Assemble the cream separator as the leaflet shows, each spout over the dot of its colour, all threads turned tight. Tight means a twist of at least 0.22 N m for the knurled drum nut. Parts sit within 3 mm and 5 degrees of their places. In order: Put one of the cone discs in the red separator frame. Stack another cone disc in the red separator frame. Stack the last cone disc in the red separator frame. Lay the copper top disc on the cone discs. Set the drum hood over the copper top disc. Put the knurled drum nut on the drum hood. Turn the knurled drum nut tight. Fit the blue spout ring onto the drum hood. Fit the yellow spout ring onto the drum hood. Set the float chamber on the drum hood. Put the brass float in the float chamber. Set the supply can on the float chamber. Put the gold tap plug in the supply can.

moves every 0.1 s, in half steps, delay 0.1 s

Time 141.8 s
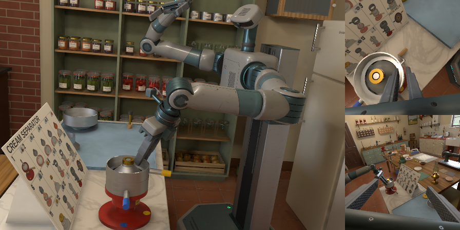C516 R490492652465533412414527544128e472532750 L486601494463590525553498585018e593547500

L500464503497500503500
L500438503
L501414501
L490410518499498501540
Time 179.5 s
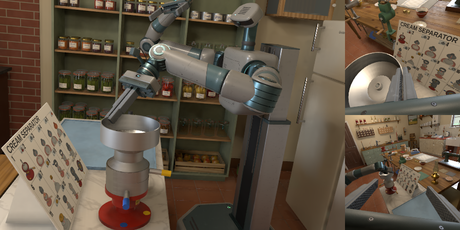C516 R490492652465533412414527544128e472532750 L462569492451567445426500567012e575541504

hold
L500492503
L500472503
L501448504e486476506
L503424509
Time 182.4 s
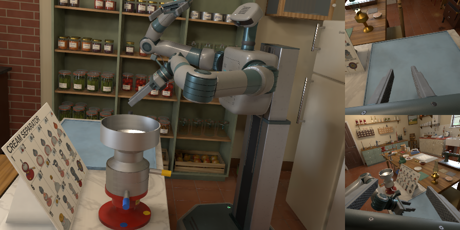C516 R490492652465533412414527544128e472532750 L464586611429571496495501600046e529544531

L510538650501530499500e428528590
L508538649501530499500e433528594
L510538650501530499500e437532598
L508538649501528499500e441530600
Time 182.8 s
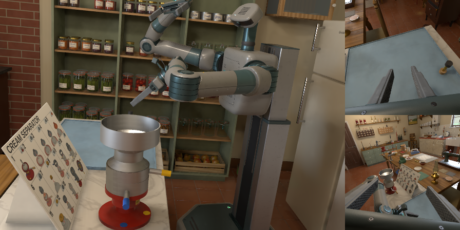C516 R490492652465532412414527544128e472532750 L465593637431572509513501599046e514549549

L510536647501528499500
L510536644501528499500
L510534633501526499500
L509528612500522500500e470522575
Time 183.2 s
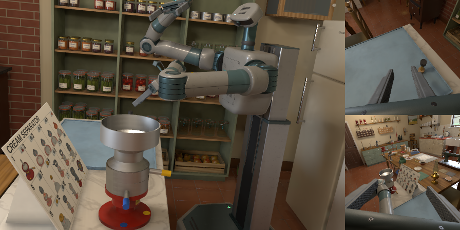C516 R490492652465532412414527544128e472532750 L466600661434572519528500596046e506554565

L508520582501518501500
L505510548
L505504523
hold
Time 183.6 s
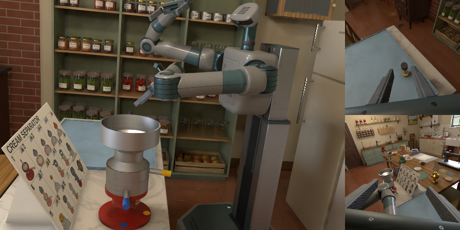C516 R490492653465532412414527544128e472532750 L466603674436572525537500593046e503556573

hold
hold
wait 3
L503498494
hold
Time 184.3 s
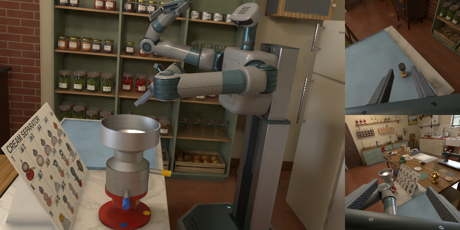C516 R490492652465532412414527544128e472532750 L466603674436572526537500593046e503556573

hold
hold
hold
L489512503
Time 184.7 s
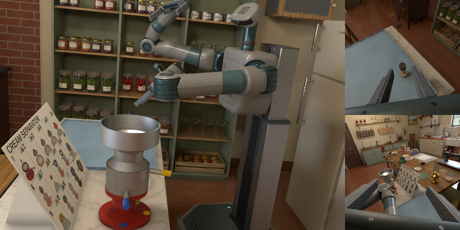C516 R490492652465532412414527544128e472532750 L467603674436572526537500593046e503556572

L474528508
L460544514
L455552517
L457550517
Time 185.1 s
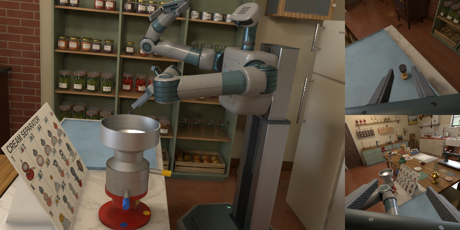C516 R490492652465532412414527544128e472532750 L461609676436572526537500593046e503560574

L465542512500500500500
L473532510
L479524507e500512508
hold
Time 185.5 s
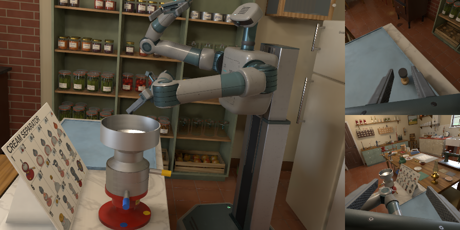C516 R490492652465532412414527544128e472532750 L456615678436573525537500593046e503564576

hold
L500502500
hold
hold
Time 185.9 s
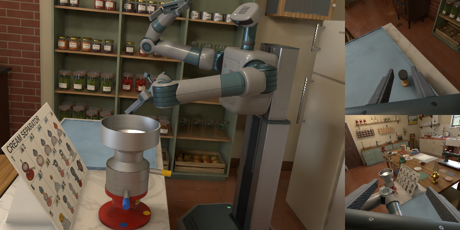C516 R490492652465532412414527544128e472532750 L455616678436572525537500593046e503564576

hold
L503498500500500500460
L503498500500500500460
L503496500500500500465
hold
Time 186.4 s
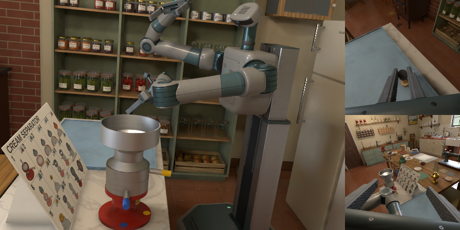C516 R490492652465532412414527544128e472532750 L455617678436572525537500593023e503564576

L503486497
L503464497
L503440497
L501420499e493446496
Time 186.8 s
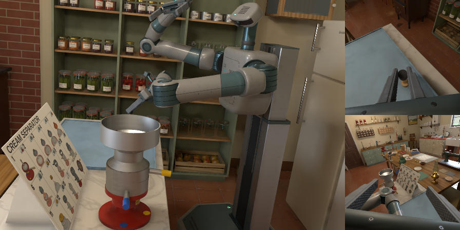C516 R490492652465532412414527544128e472532750 L455614678436573526537500593023e503564576

L501400496e493434496
L503378492500498500500e494416491
L506370469500494500500e500412477
L509376435500488500500e512418458
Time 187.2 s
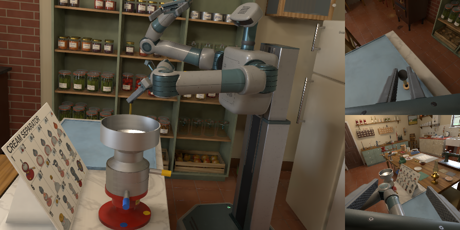C516 R490492653465532412414527544128e472532751 L455595677436572525536500593023e502550575

L512398401500482500500e525434428
L514418374500478500500e536448408
L516438359500476500500e545462400
L517450352500474500500e552470396
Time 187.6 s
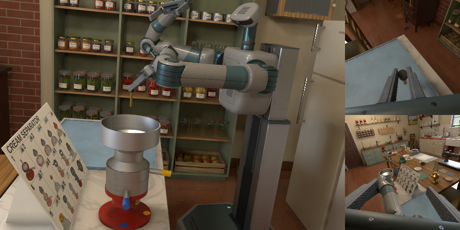C516 R490492652466532412414527544128e472532750 L457581660434572519527500596023e506540563

L519456347500472500500e558476396
L519460345500472500500e565478397
L519460345500472500500e570480397
L519462345499472499500e573482403
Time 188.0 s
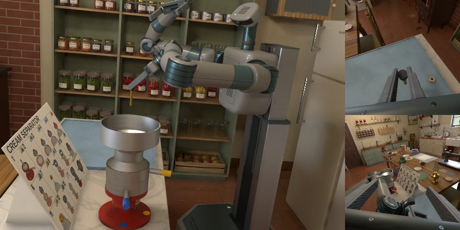C516 R490492652465532412414527544128e472532750 L459575635431572509512499599023e516536546

L519462345497472500500e577486405
L517462346497472500500e582484409
L517462346499472501500e587486412
L519462347500472500500e590486417
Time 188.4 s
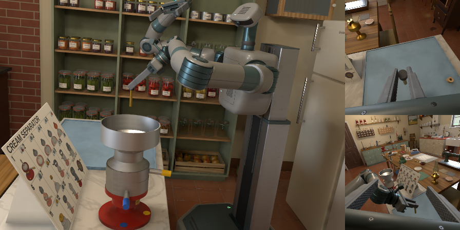C516 R490492652465532412414527544128e472532750 L461569611431572498497500600023e529533531

L520460346500472500500
L521460347500472500500
L521460347500472500500
L520462349500472500500e593496440
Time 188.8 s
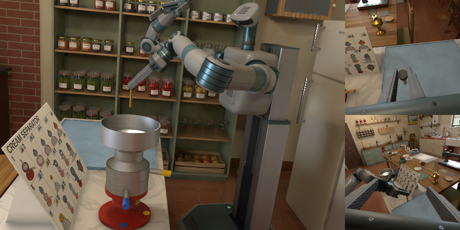C516 R490492652465532412414527544128e472532750 L464563586432572488482500598023e544532519

L520460349500472500500e591494447
L520460349497474500500e590496451
L520460349497474500500e587496457
L521460347499472501500
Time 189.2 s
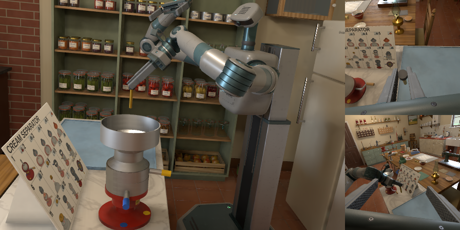C516 R490492652465532412414527544128e472532750 L467557562435573478468500595023e559531511

L521460347500472500500
L523460349500472500500
L521460350500472500500
L521460350499472501500
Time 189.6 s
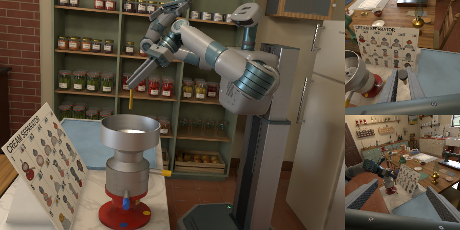C516 R490492652465533412414527544128e472532750 L470551538439573469454499589023e571532506

L521460350499472501500e548498486
L521460350497472500500e544498488
L521460350497472500500e538494490
L521460350499474501500
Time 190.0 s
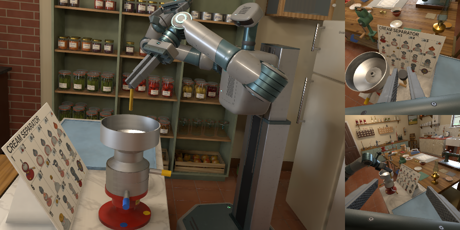C516 R490492652465533412414527544128e472532750 L473546517443573461443500582023e577532504

L523460352499472501500
L523458352499474501500
L521470364499474501500
L518488387499478501500
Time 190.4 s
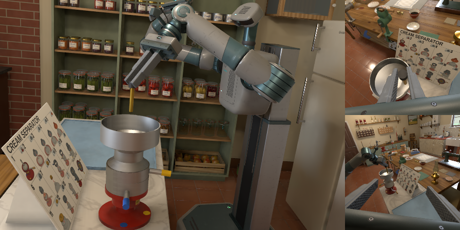C516 R490492652465533412414527544128e472532750 L476540490450573453431499572023e582531503

L515514418497484500500
L509536449497490500500
L506552475
L503560492
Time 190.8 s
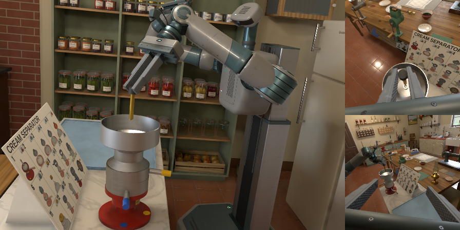C516 R490492652465533412414527544128e472532750 L478543479454573449426500567023e584532503

L501562501
L503560503
L503548503
hold
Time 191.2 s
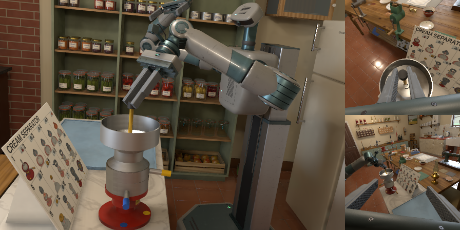C516 R490492652465533412414527544128e472532751 L478553478454572448425500567023e586536502

L501510504
hold
hold
hold
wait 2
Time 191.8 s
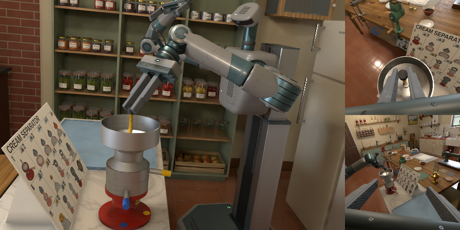C516 R490492652465533412414527544128e472532751 L478556478454572449425500567023e587538501

L501496507
hold
hold
hold
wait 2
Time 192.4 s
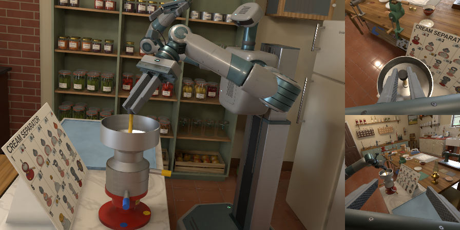C516 R490492652465533412414527544128e472532751 L478556479454572449425500567023e587538502

L501500501
L501506501501500501500
L501510501e503498500
L503510503
L503510503
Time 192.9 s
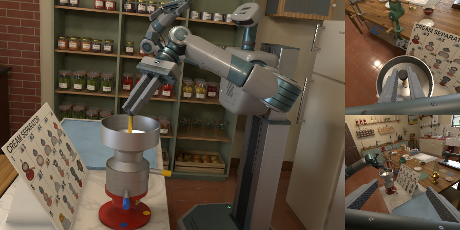C516 R490492652465533412414527544128e472532750 L478558479454573449425499567023e588538501

L503508503
L503510503
L501510504
L501510504
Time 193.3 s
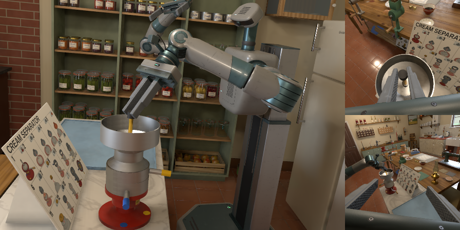C516 R490492652465533412414527544128e472532750 L478560479454573449425499567023e589538501

L501510504
L501510504
L501510504
hold
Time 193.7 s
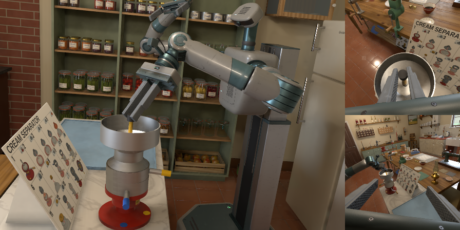C516 R490492652465533412414527544128e472532750 L478562479454572449425499567023e589539501

hold
hold
hold
L501498501500500500517
hold
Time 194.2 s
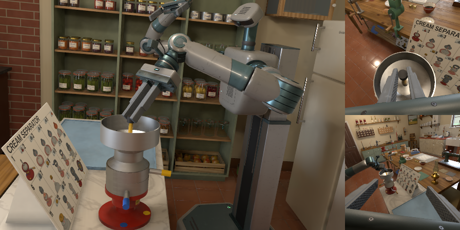C516 R490492652465533412414527544128e472532750 L478563479454572449425499567025e589539501

hold
hold
L508488509
L517474520
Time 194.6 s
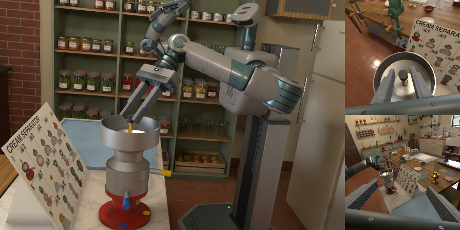C516 R490492652465533412414527544128e472532750 L478563479454573449425499567040e589539501

L531452534
L543430550
L553416560
L557408564
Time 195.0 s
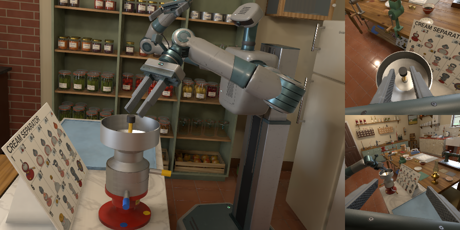C516 R490492652465533412414527544128e472532750 L482556484454572449426499567040e591537501

L555416559
L546430550
L532452536
L518472521
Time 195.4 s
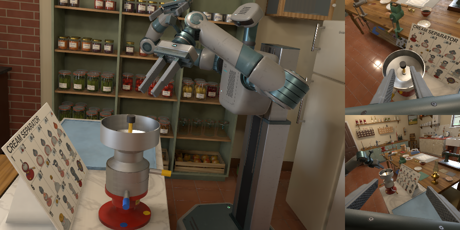C516 R490492652465533412414527544128e472532750 L490543492453572449426499567040e592534501

hold
hold
hold
hold
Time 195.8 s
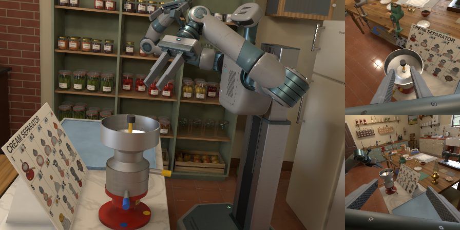C516 R490492652465533412414527544128e472532750 L492541494454572449425499567040e592533501

hold
hold
hold
hold
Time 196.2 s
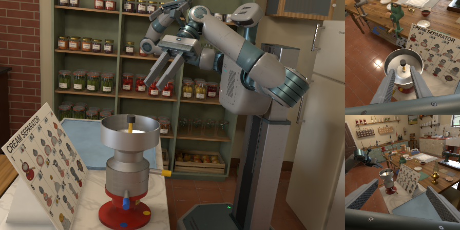C516 R490492652465533412414527544128e472532750 L492541494454573449425499567040e592533501

hold
hold
hold
hold
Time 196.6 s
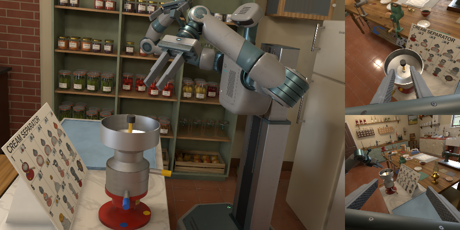C516 R490492652465533412414527544128e472532750 L492541494454573449425499567040e592533501

done
